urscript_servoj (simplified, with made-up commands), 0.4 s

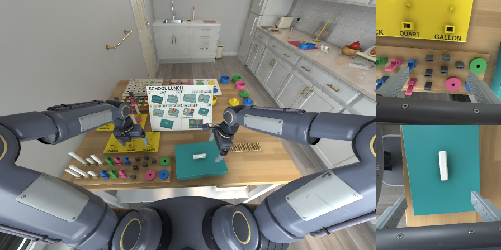R joints 1 12 16 118 -14 55 -72, 359 -138 162, -2 20 -98, 100 10 0, 110. L joints -7 13 -6 110 -22 59 12, 399 249 162, 0 0 -100, 0 -100 0, 100. Torso joints 541. Base. Head -2 49. Camera 50 -2 692, 66 -2 -75, -3 -100 0
right: servoj([0.0190, 0.2091, 0.2778, 2.0545, -0.2463, 0.9540, -1.2603])
right: rq_move(1)
left: servoj([-0.1204, 0.2235, -0.1109, 1.9206, -0.3840, 1.0324, 0.2120])
left: rq_move(24)
set_torso([0.541])
set_base([0.000, 0.000, 0.0000])
set_head([-0.0280, 0.8501])

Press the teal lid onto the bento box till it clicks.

right: servoj([0.1127, 0.0981, 0.2377, 2.0415, -0.2000, 1.0516, -1.4362])
left: servoj([-0.1205, 0.2247, -0.1110, 1.9196, -0.3846, 1.0321, 0.2126])
